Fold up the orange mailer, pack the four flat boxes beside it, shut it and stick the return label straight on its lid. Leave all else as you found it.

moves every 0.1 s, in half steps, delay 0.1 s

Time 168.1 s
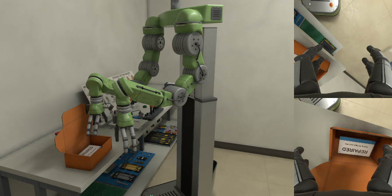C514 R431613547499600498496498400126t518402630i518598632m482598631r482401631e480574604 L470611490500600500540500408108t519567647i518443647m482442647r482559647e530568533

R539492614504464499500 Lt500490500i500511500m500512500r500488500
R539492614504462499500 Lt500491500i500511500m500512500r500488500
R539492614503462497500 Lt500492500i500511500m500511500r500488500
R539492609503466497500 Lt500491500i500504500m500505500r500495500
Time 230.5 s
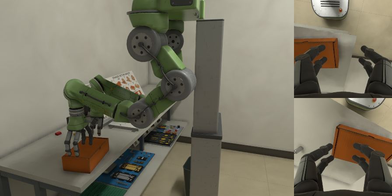C514 R430612539478596517523522405041t519472646i518529646m482529646r482471647e514582544 L423611481500600500473500404090t518553647i518447646m482447647r482553646e493564454

R530488526533432521500t500511497i500484496m500484496r500516496
R529490528535432522500t500503500i500497500m500497500r500503500
R532488528535432522500t500505500i500492499m500493499r500508499
R532488528532432522500t500513496i500482494m500483494r500518494
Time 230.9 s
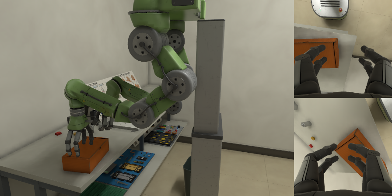C514 R435610544456587522556545431025t519478645i518520645m482520645r482480645e535583549 L423611482500600500473500404090t518553647i518447646m482447647r482553646e493564454

R532488528532432522500t500501500i500499500m500499500r500501500
R532490528532434522500t500495502i500508503m500507503r500492503
R527490526530440521500
R516492518519460515500
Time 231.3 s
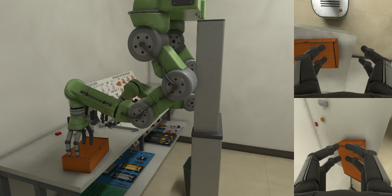C514 R442607551433573512571568482026t519478646i518520646m482520646r482479646e558578550 L423611482500600500473500404090t518553647i518447646m482447647r482553646e493564454

R507494507510482507500
hold
hold
hold
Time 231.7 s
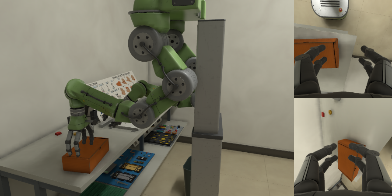C514 R442606551430571510570571491030t519477647i518523647m482522647r482477647e562576548 L423611482500600500473500404090t518553647i518447646m482447647r482553646e493564454

hold
hold
hold
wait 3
B499499500
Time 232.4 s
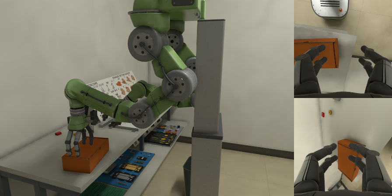C514 R442606551430571510570571490030t519477647i518523647m482522647r482477647e562576548 L423611482500600500473500404090t518553647i518447646m482447647r482553646e493564454

L501498499 B496495499
B492489497
B487482496
B483476495
